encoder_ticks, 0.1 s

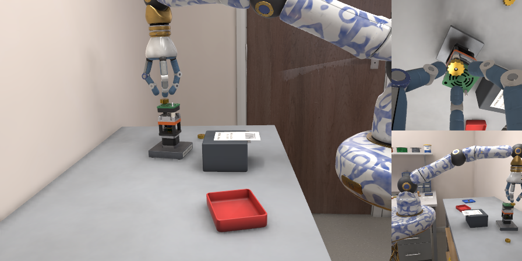R joints 18 59 -55 47 44 90 160, 540 -371 180, -1 0 -100, -82 58 1, 33, tips 0 -24 146, 21 13 147, -21 13 147. Torso joints 509. Base. Camera 699 593 322, -24 -94 -26, -97 26 -4
2257,2718,1421,2577,2553,3077,3872,33,0,-24,146,21,13,147,-21,13,147,509,0,0,2048

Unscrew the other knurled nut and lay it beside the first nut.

2252,2724,1416,2586,2561,3069,3934,33,0,-23,146,21,13,147,-21,13,147,509,0,0,2048
